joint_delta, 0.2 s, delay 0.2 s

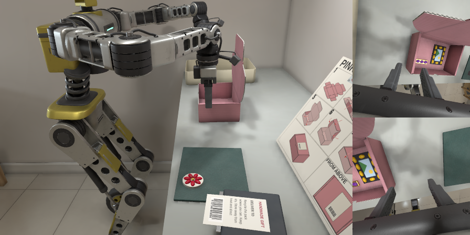R joints 86 42 -87 99 87 -91 57, 461 -179 901, 1 0 -100, -2 -100 0, 70. L joints 90 53 -83 104 94 -75 50, 480 171 959, 19 -31 -93, -4 -95 31, 40. Torso joints 366. Base. Camera 424 -977 1230, -8 89 -44, 100 6 -6

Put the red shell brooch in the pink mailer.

R511689477565512516377503 L504499501499502495501500 T497 B500500500
